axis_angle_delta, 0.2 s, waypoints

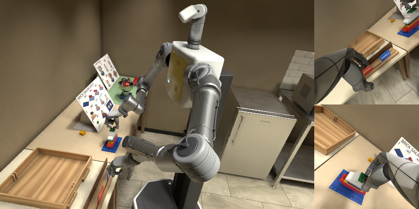R 424 -187 135, -1 0 -100, 91 -41 -1, 0, tips 18 38 122, 19 63 123, 7 47 80, -11 44 72. L 422 237 163, 0 0 -100, -88 48 0, 58, tips 12 -14 134, 25 -87 136, 6 -88 135, -11 -44 71. Base. Camera 533 930 951, -29 -83 -48, -95 28 11

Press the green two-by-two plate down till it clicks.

right position: 0.0 -0.1 -0.1; thumb: 0.0 0.1 0.1; index: 0.0 -0.1 0.1; middle: 0.0 0.1 0.0; ring: 0.0 -0.1 0.0
left position: 0.0 0.0 0.0; thumb: 0.0 0.0 0.0; index: 0.0 0.0 0.0; middle: 0.0 0.0 0.1; ring: 0.0 0.0 -0.1
base: 0.0 0.0 0.0
